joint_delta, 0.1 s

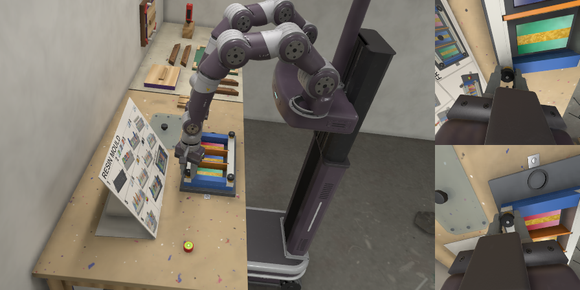R joints -26 54 33 72 -1 21 120, 439 -7 79, 0 -1 -100, -100 5 0, 28. L joints 10 49 38 78 0 14 -120, 438 259 78, 0 0 -100, -94 34 0, 28. Torso joints 875. Base. Camera 376 1143 922, -3 -78 -62, -99 -5 11

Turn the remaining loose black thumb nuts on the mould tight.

R499490494513500503540489 L501465543477501515458495 T492 B500500500
